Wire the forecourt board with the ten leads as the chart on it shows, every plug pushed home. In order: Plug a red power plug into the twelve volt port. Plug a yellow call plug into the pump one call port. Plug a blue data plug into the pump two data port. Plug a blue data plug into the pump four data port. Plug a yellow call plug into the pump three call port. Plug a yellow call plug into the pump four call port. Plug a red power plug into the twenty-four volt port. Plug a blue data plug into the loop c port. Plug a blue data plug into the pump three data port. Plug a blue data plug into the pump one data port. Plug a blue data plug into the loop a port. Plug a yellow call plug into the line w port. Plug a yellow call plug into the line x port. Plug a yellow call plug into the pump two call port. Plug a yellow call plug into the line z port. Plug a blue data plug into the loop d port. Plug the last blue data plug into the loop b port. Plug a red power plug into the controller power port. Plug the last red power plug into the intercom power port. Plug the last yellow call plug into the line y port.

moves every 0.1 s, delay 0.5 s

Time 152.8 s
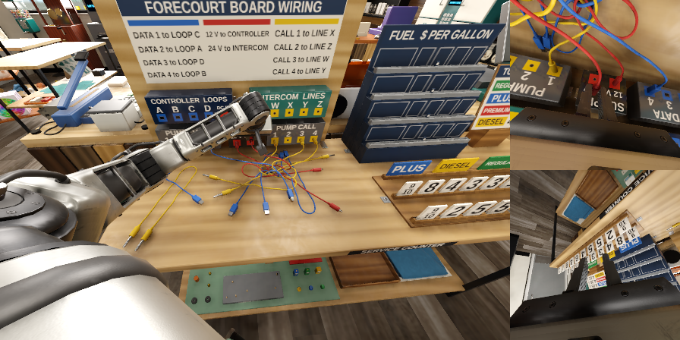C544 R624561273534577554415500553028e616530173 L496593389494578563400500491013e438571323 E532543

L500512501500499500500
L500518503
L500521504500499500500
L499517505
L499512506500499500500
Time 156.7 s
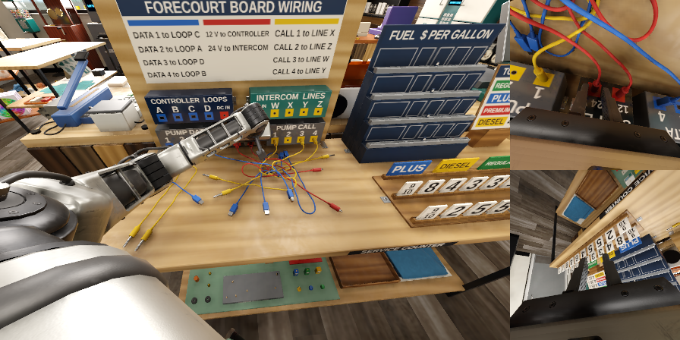C544 R624561273534577554415500553028e616530173 L496602395493578562401500490025e441573322 E532543

L505458492488499499500
L509467485488499499500e516473511
L516478476488499499500e509475508
L521488467489499498500e502472508
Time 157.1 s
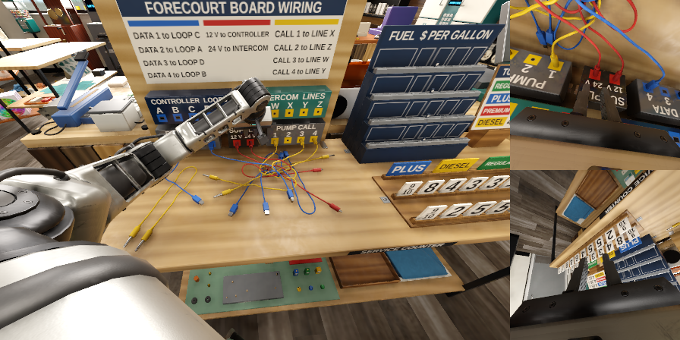C544 R624562273534577554415500553028e617530173 L496587391494583555401500489021e442567325 E532543

L525496460488499498497e499474506
L525499457488499498500e503477505
L527501456488499498500e506483503
L528501456488499498500e510486502
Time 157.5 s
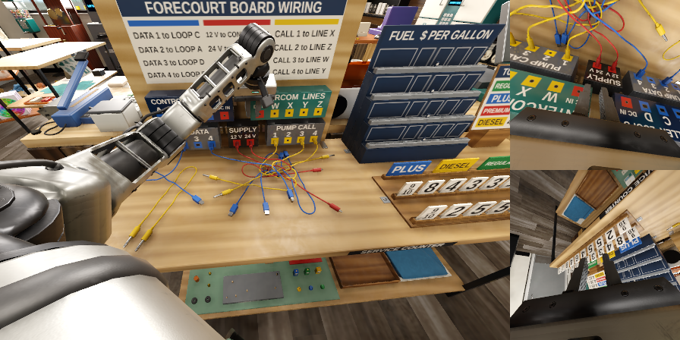C544 R624562273534577554415500553028e616530172 L498571388495591541401500488018e450556331 E532543

L529501456487499498500e514490501
L528501456487499498500e515489501
L528501456488500498500e513485501
L527500457488500497500e511485500
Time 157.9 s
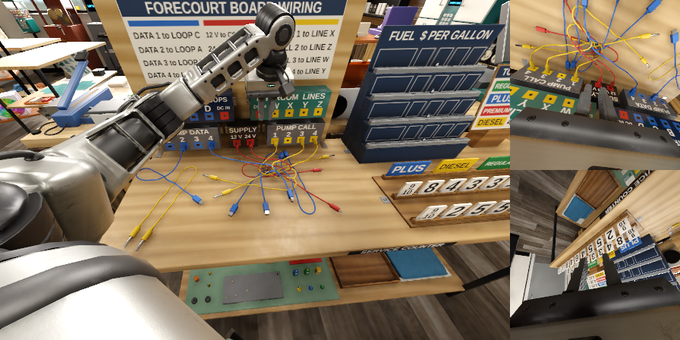C544 R624562273534577554415500553028e617530173 L507566373496597524401500486015e451545334 E532543

Re500498500 L525503460488499497500e511486500
L522509464488499498500e509489500
L517519473488499498500e506500500
L511528483488499497500
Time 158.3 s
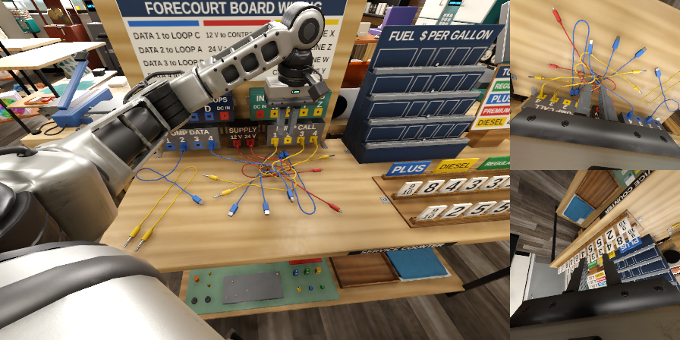C544 R624562273534577554415500553028e616531173 L519566354498600506401499485015e457540334 E532543

L505538491488499498500
L502543497489499498500
L501546499489499497500
L500546500489499497500
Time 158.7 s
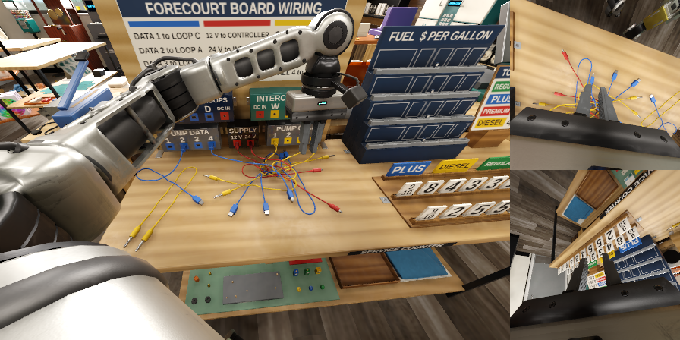C544 R624562273534577554415500553028e617531173 L531568334502599487401499484015e461534334 E532543

L499543502491500498500
L499537503493500499500
L500528504495499499500
L499518505497500499500
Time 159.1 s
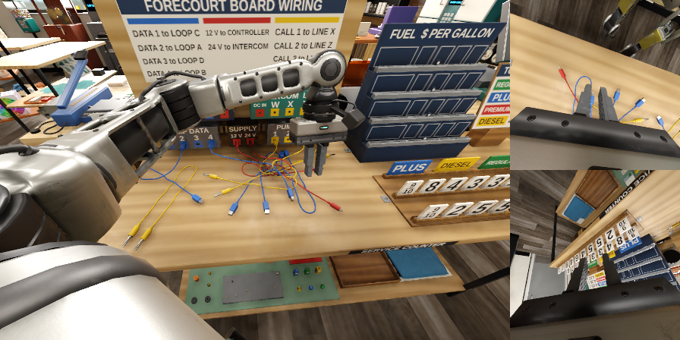C544 R624560273534577554415500553028e617530173 L534582328505595470402499482015e461541334 E532543

L499510505e501501498
L500504503e501498499
L500501502e501498500
hold
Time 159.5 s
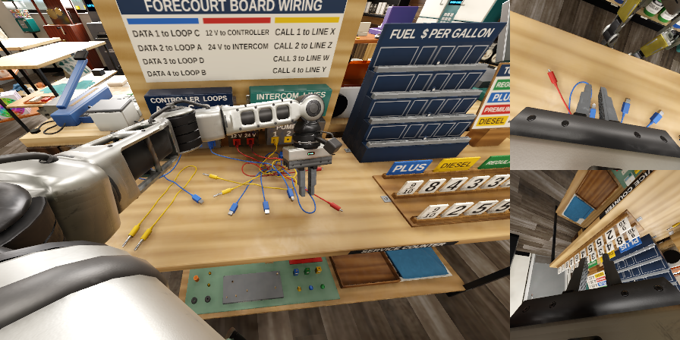C544 R624561273534577554415500553028e617530173 L534601329508590456402500481015e461552332 E532543

hold
hold
hold
hold
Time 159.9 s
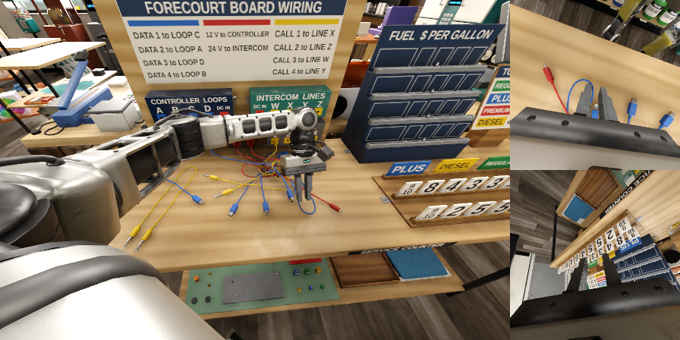C544 R624562273534577554415500553028e616531173 L534607331509588454402500481015e462555331 E532543

L500501500499499500500
L500503500499498500500
L500509500500497500500
L500514500500495500500
L500518500500494500500
L500520500500494500500
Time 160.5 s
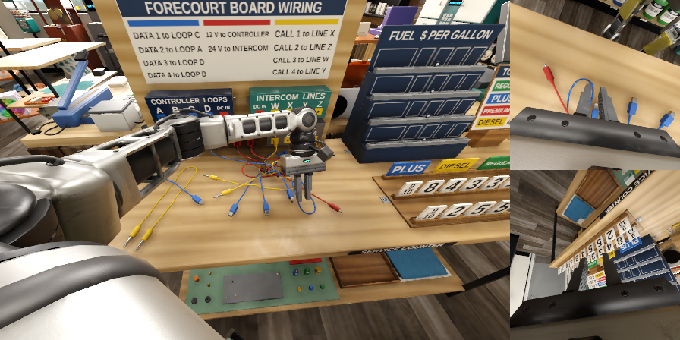C544 R624562273534577554415500553028e616531173 L534607331509588454402500481015e462555331 E532543

L500517500500496500500
L500512500
L500506500
L500503500
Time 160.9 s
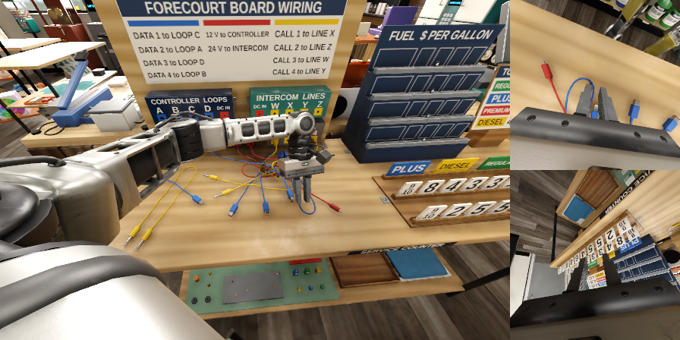C544 R624562273534577554415500553028e616530173 L534611331511588454403500477015e461557330 E532543

hold
hold
L500500500500500500486
hold
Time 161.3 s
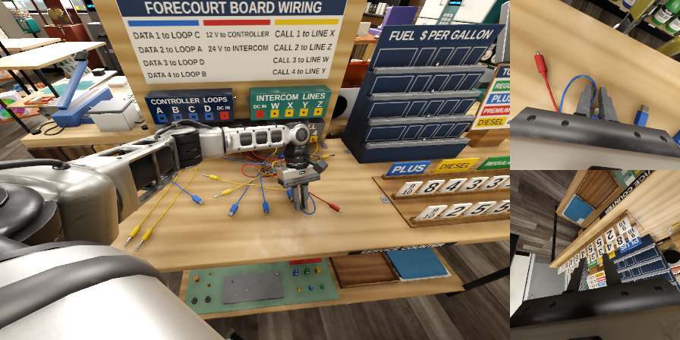C544 R624562273534577554415500553028e616530172 L534618331514588454404500471015e460560329 E532543

hold
hold
hold
hold
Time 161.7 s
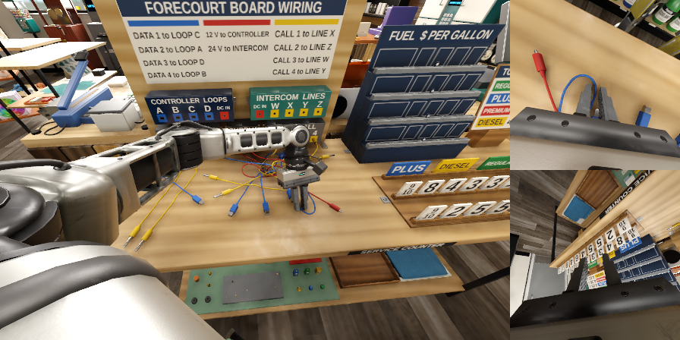C544 R624562273534577554415500553028e616530173 L534619331513588455404500471015e460560329 E532543

L500499499
L500499498
L501497494500501500500
L502495490500503500500
L503493484500505500500
L504491479500505500500
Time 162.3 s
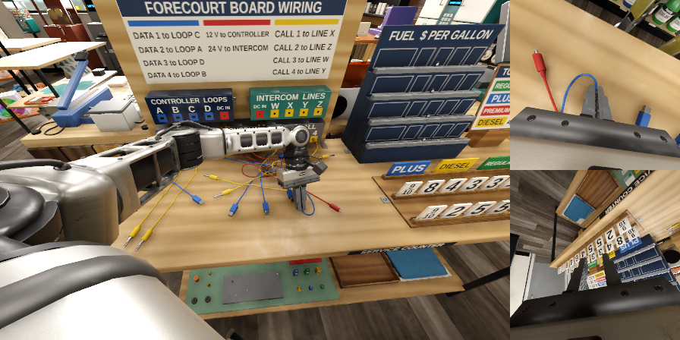C544 R624562273534577554415500553028e616530173 L534619331513588455404500471003e460560329 E532543

L504491477500504500500
L504491476500503500500
L505491476500503500500
L505491476499503500500
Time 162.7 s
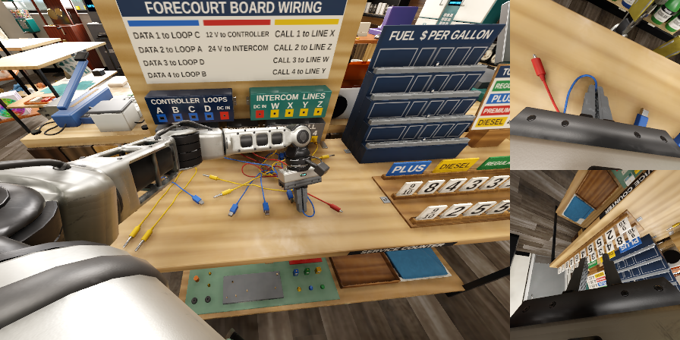C544 R624562273534577554415500553028e616530172 L534617329513588454404500473003e460560329 E532543

L505491476499503500500e503496501
L505491475
L505490476500502500500
L504488477500502500500
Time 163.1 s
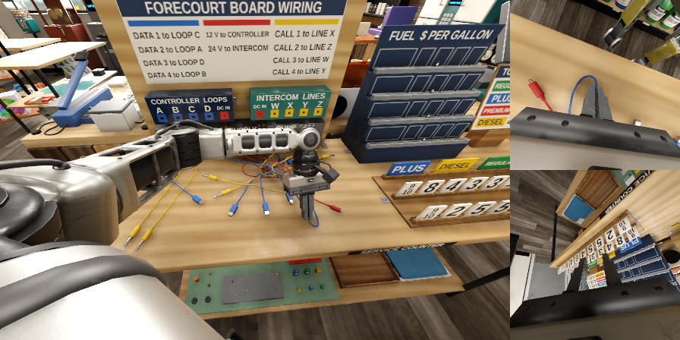C544 R624562273534577554415500553028e616530172 L536613319510588454402500479003e460560329 E532543

L503486479500502500500
L503486481
L503488484499501500500
L502491487
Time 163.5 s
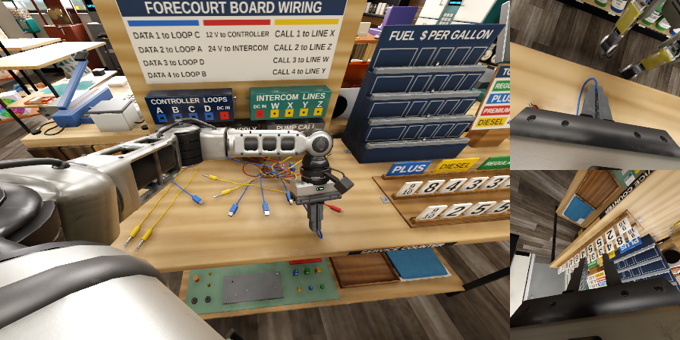C544 R624562273534577554415500553028e616530172 L538610309508588454402500483003e462559330 E532543

L501495491
L501498495
hold
hold
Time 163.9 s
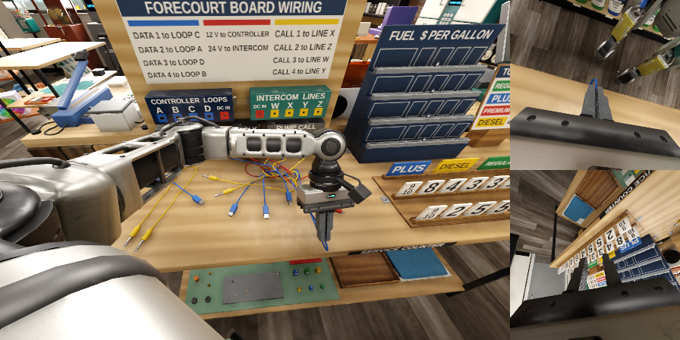C544 R624562273534577554415500553028e617530172 L540604300507589454401500485003e464558330 E532543

hold
hold
hold
L500500499
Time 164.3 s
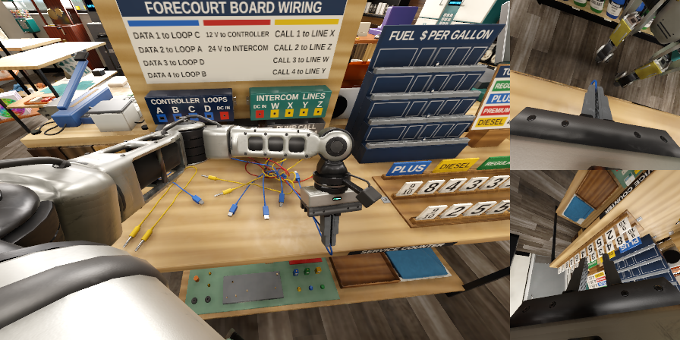C544 R624562273534577554415500553028e617530172 L540601296506588453401500486003e465557330 E532543

L500498498
L501495494
L502491490
L503486485
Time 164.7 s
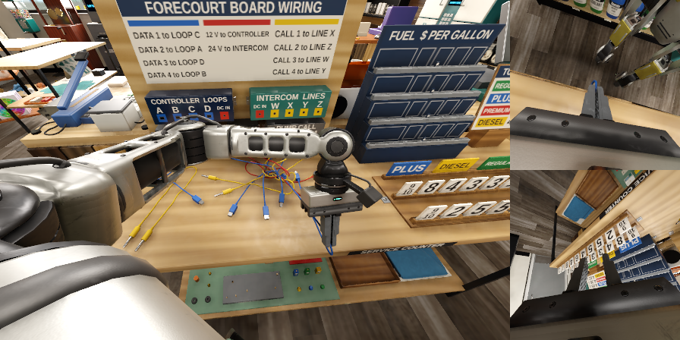C544 R624562273534577554415500553028e617530172 L540601296506588453401500486003e465557330 E532543

L503482481
L503479479
L503476478499501499500
L503474481499502499500
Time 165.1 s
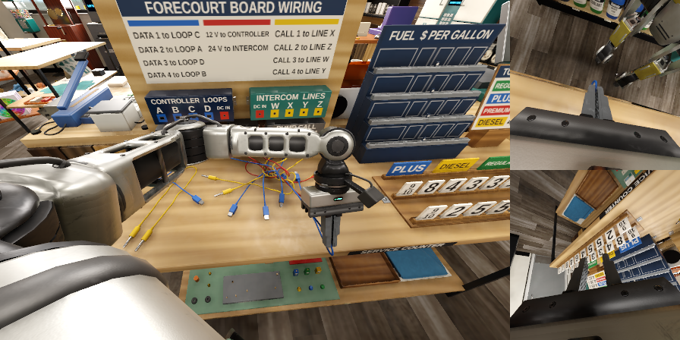C544 R624562273534577554415500553028e617530172 L540600295506588453401500486003e465557330 E532543

L502472483499502500500
L502470485499502500500
L501468486498503499500
L501468486498503499500
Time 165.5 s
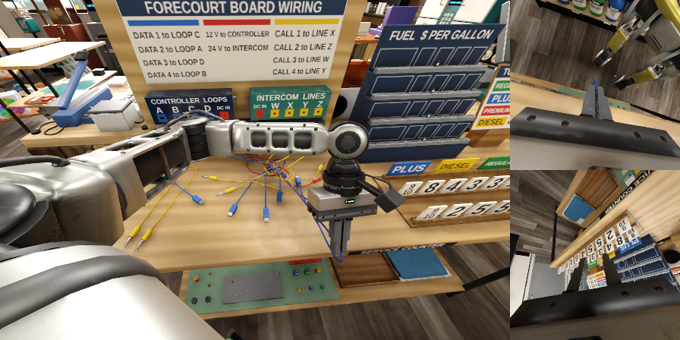C544 R624562273534577554415500553028e617530172 L541593288506589454401499485003e468555330 E532543

L501469485498503499500
L502474485
L503479485497502499500
L503485485
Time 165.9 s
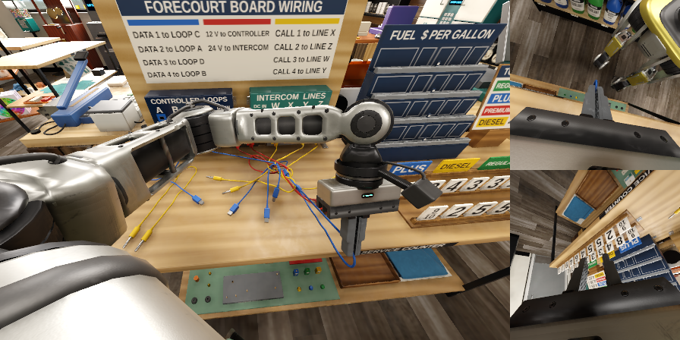C544 R624562273534577554415500553028e617530172 L541582284505589455401499487003e472549330 E532543

L504490485
L504493485
hold
hold
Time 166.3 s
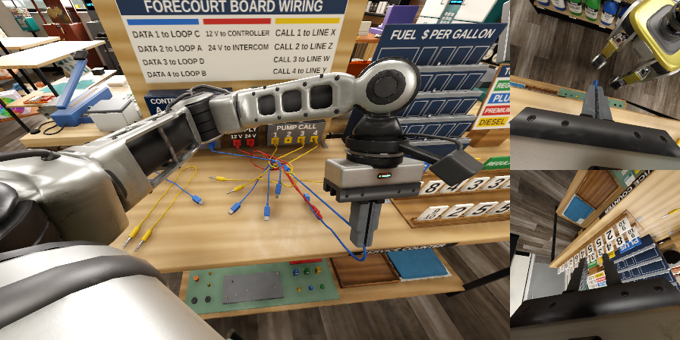C544 R624562273534577554415500553028e617530172 L540571282504590456401499489003e474544330 E532543

hold
hold
hold
hold
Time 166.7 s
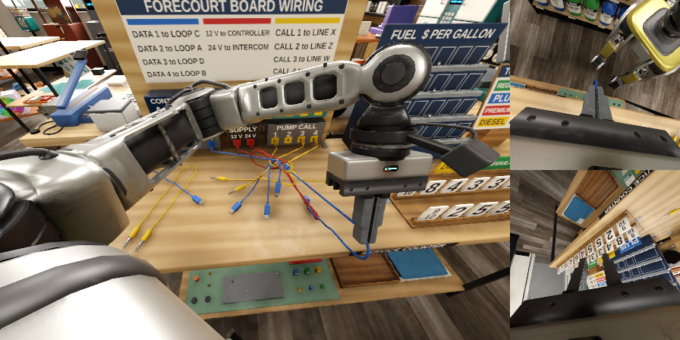C544 R624562273534577554415500553028e617530171 L540569282503590456401498490003e475542330 E532543

hold
hold
L504495487
L504496490
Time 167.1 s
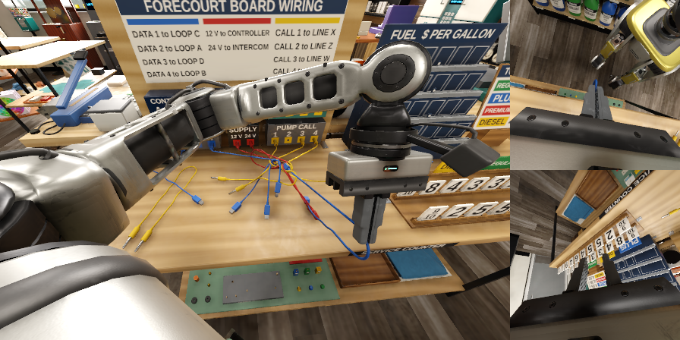C544 R624562273534577554415500553028e617530171 L540568282503590456401498490003e475542330 E532543

L503498494
L502500499
L501501503497501498500
L500502506
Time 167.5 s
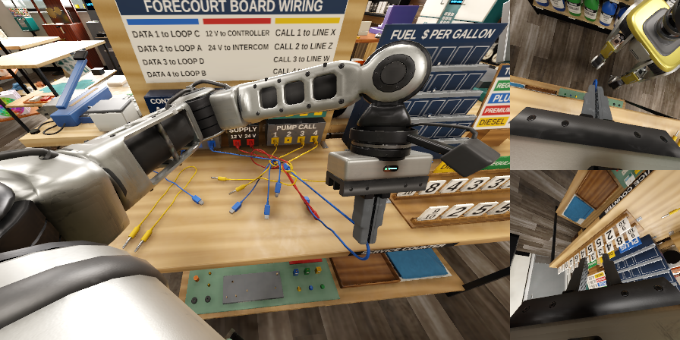C544 R624562273534577554415500553028e617530171 L540568282503590456401498490003e475542330 E532543

L499503509
L499504509
L499503508
L499502506
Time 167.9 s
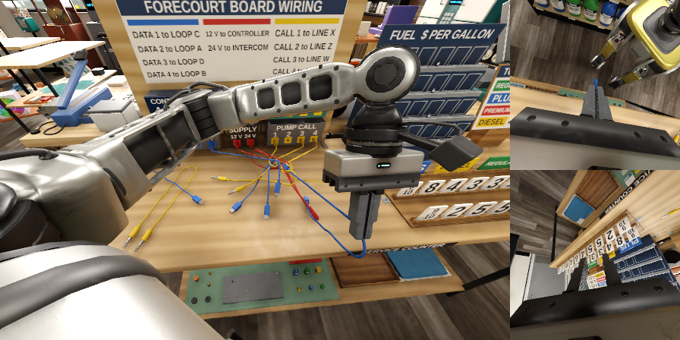C544 R624562273534577554415500553028e617530172 L540569285503589454400499490003e474543331 E532543

hold
hold
hold
hold
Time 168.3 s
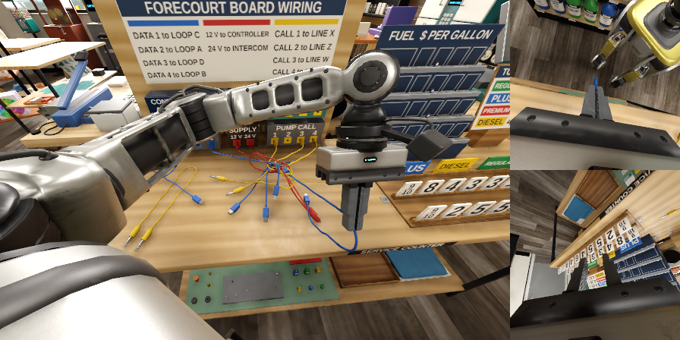C544 R624562273534577554415500553028e616530172 L539571289504588453400500491003e471545332 E532543

hold
hold
L500500500
L500502499
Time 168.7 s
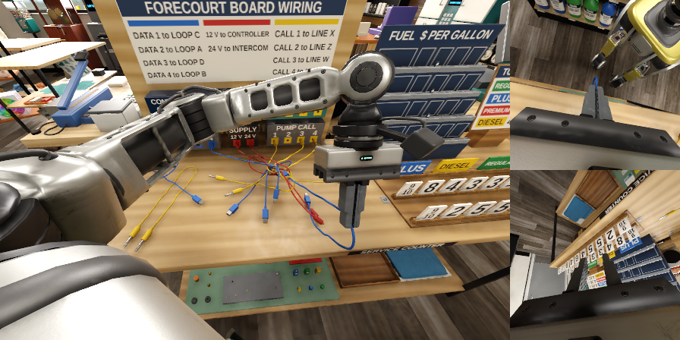C544 R624562273534577554415500553028e616530172 L539571290504588453400500491003e470545332 E532543

L501507498
L501513497
L500519495e499506499
L500523495
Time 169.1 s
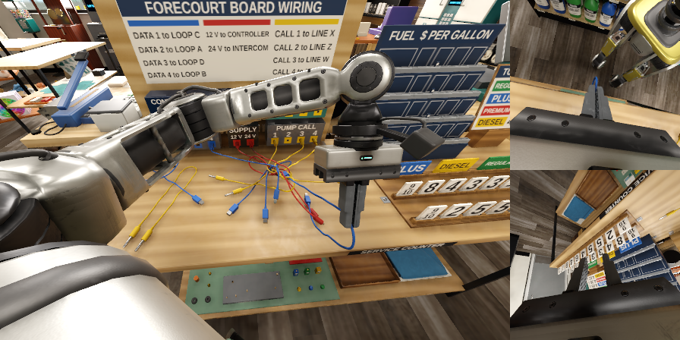C544 R624562273534577554415500553028e616530172 L539571290504588453400500491003e470545332 E532543

L500526495
L500527495
L501528495
L500528496
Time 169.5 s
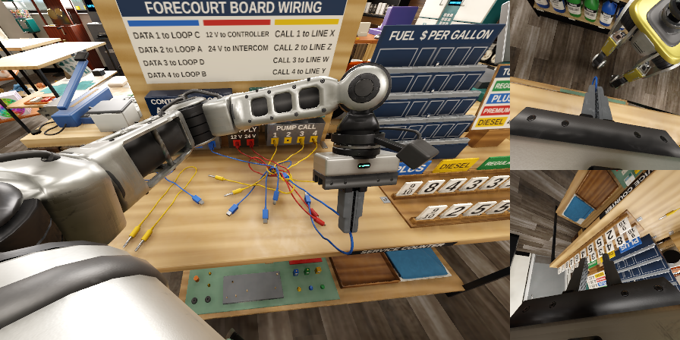C544 R624562273534577554415500553028e616530172 L539576289504588453400500491003e469547332 E532543

L500528497
L500528498
L499527497
L499525498
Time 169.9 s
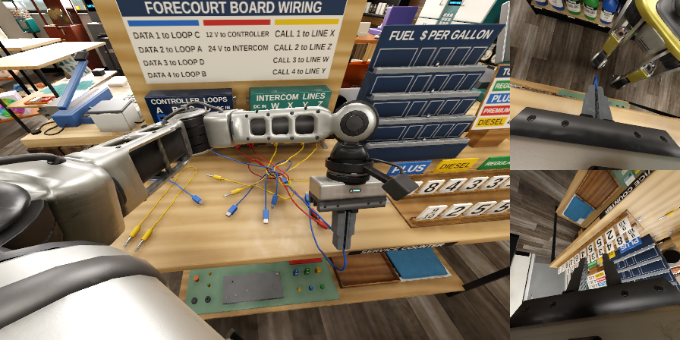C544 R624562273534577554415500553028e616530172 L539586288504588453400500491003e468551331 E532543

L500521499
L500516499
L500509499
L500504499
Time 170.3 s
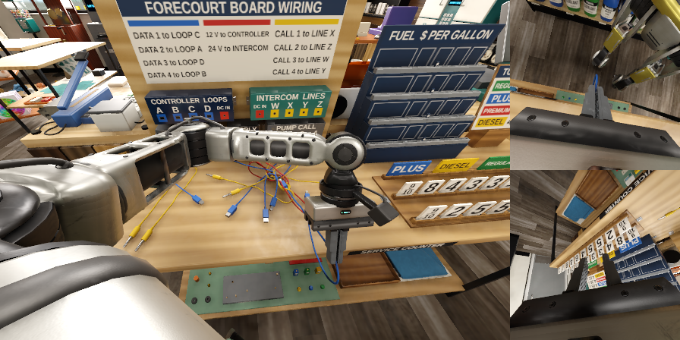C544 R624562273534577554415500553028e616530172 L539599286504588453400500491003e467558329 E532543

L500501500
hold
hold
hold
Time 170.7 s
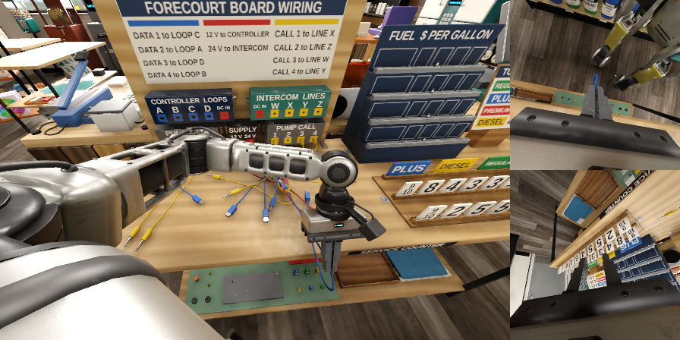C544 R624562273534577554415500553028e616530172 L539608285504588453400500491003e466562328 E532543

hold
hold
hold
hold
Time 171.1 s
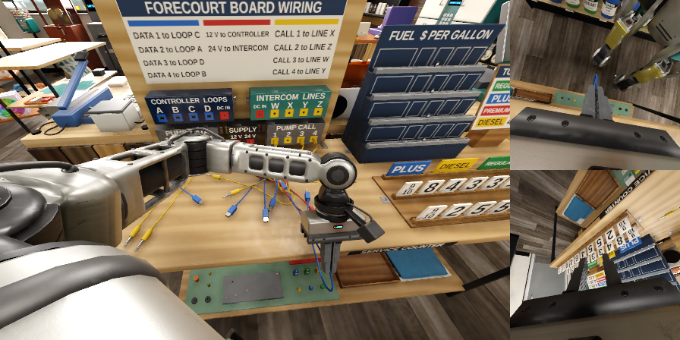C544 R624562273534577554415500553028e616530173 L539608285504588453400500491003e466563327 E532543

hold
L501500500
L503500501500499500500
L508500503500495500500
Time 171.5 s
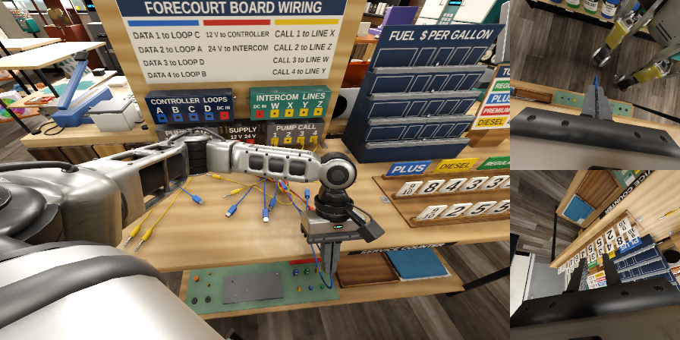C544 R624562273534577554415500553028e616530173 L539608285504588453400500491003e466563327 E532543

L514499506500492500500
L521499509500489500500
L527500512500485500500
L530500513500483500500
L530500515500483499500
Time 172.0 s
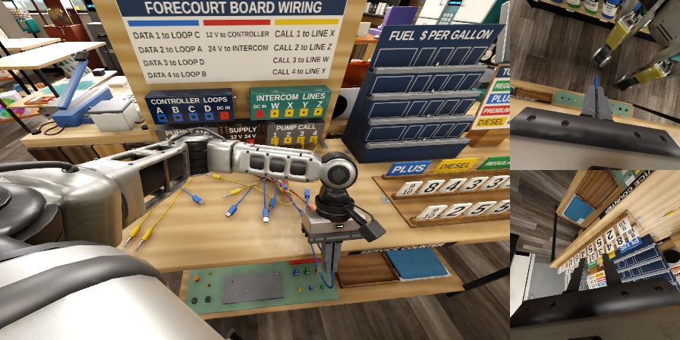C544 R624562273534577554415500553028e616530173 L540608286505588453401500490003e467563327 E532543

L529501517501483499500e512496498
L527503519501483500500e512496498
L526504521500483500500e511498497
L525505523500484499500
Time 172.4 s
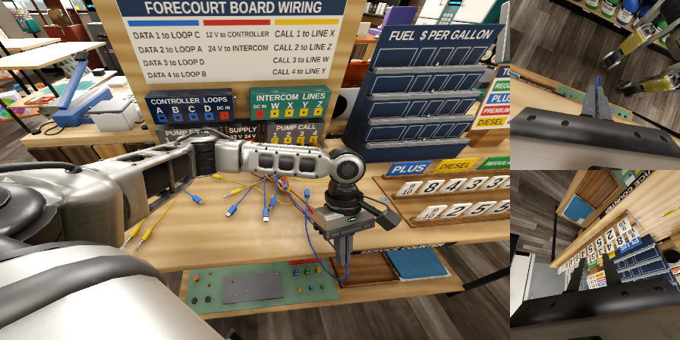C544 R624562273534577554415500553028e616530173 L548608289512588454403499474003e470563327 E532543

L523506524500484500500
L521506523500485500500
L517505518501488500500
L513504513501491500500
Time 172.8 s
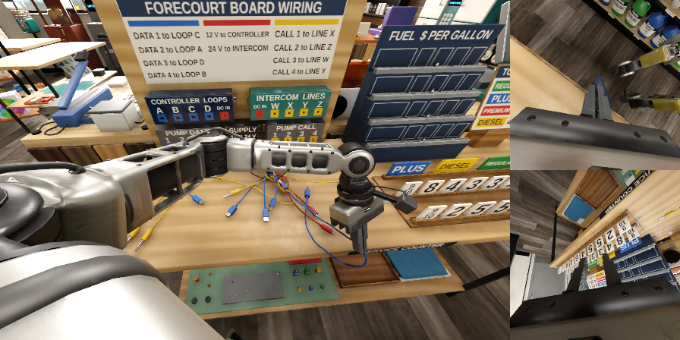C544 R624562273534577554415500553028e616530173 L562609298524588460415499447003e476562325 E532543

L508502508500494499500
L503501504
L500500501500499500500
L500500500
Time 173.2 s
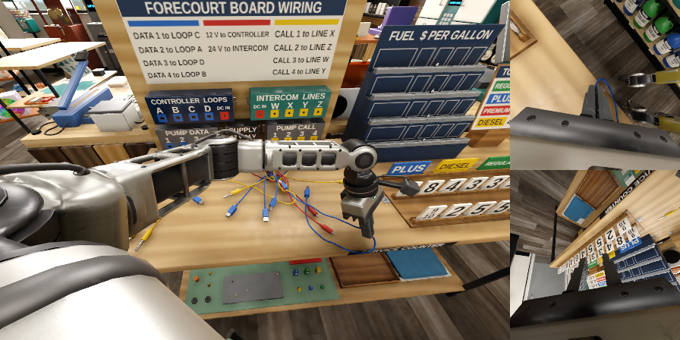C544 R624562273534577554415500553028e616531173 L572612308533588466429499430003e481562323 E532543

hold
L500500500
hold
hold
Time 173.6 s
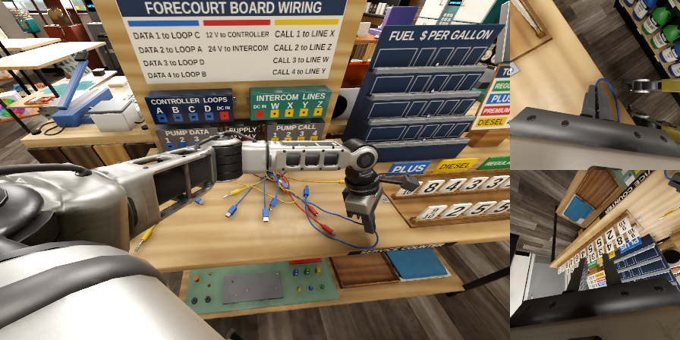C544 R624562273534577554415500553028e617531172 L575613310536588469434500425003e483562322 E532543

L500500500500500500518
hold
hold
hold
hold
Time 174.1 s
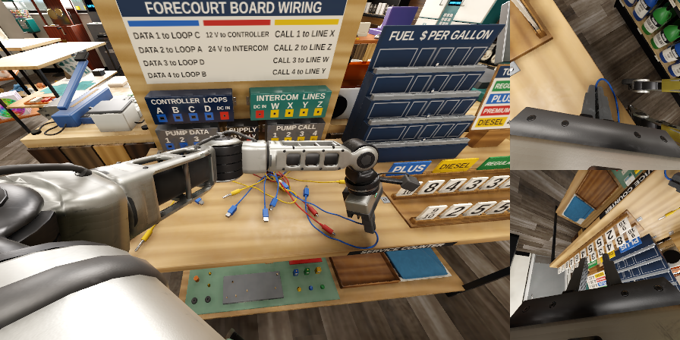C544 R624562273534577554415500553028e616531172 L575612311536588469435500424003e483562322 E532543

L500498500
L499494501501501501500
L497488503503502503500
L495482504504502505500
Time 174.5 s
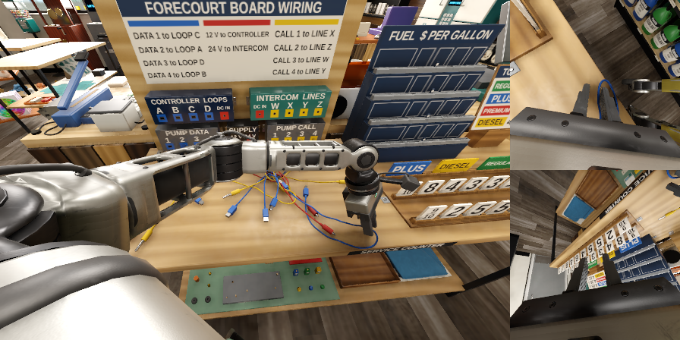C544 R624562273534577554415500553028e616531172 L575612311536588469435500424021e483562322 E532543

L492476506505503506500
L489476508507504507500
L486480511509505509500
L482487513510506510500e504477505
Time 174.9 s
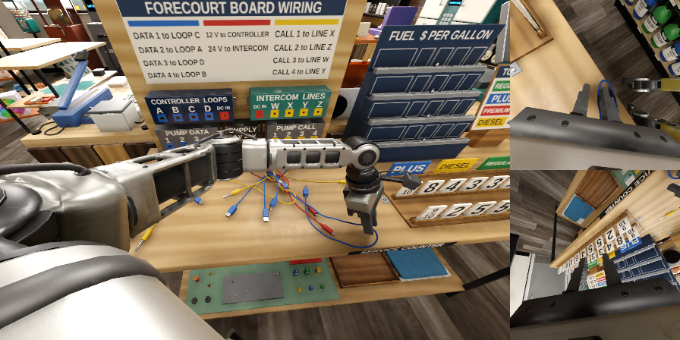C544 R624562273534577554415500553028e616531172 L574611311534589470434500425021e483561323 E532543

L479493514511507511500e502481504
L478497515512507511500e500486503
L477499516512508511500e498487503
L477499517512508510503
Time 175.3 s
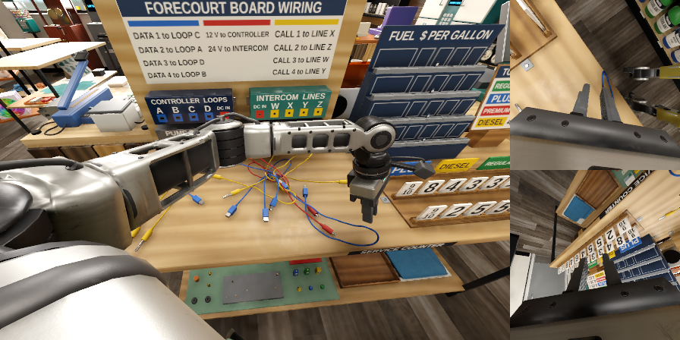C544 R624562273534577554415500553028e616531172 L571602313526593475431500428021e485554325 E532543

L477498516513507510500
L477499516513507510500
L477500517513508509500
L475503518513508508500
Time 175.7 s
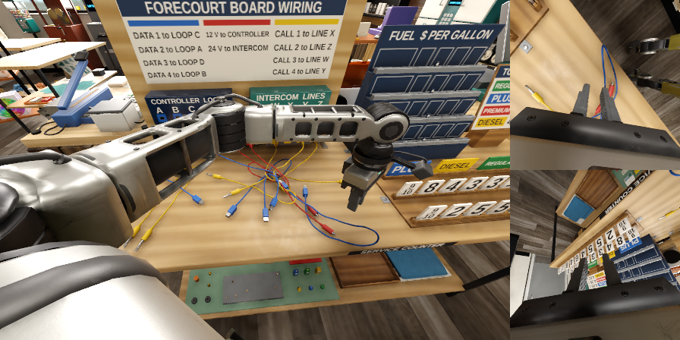C544 R624562273534577554415500553028e616531173 L562598319509599490424500435021e485546326 E532543

L473504519514509508500
L473506519514509508503
L473507519514509507500
L472507520513509506500e483494506
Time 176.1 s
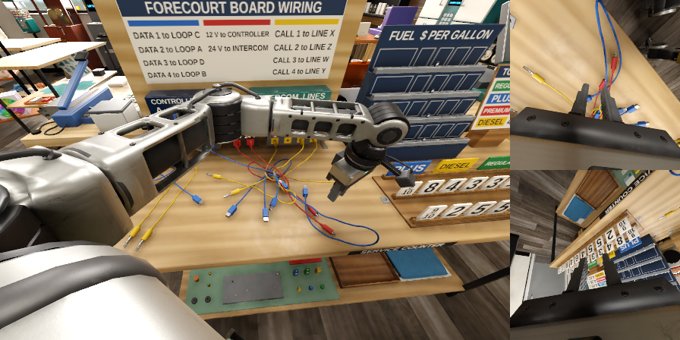C544 R624562273534577554415500553028e616530173 L551597328493599511416500445024e484541328 E532543

L473507519513509505500
L477506517512508504500
L482505513509506504500
L488503508506503503500
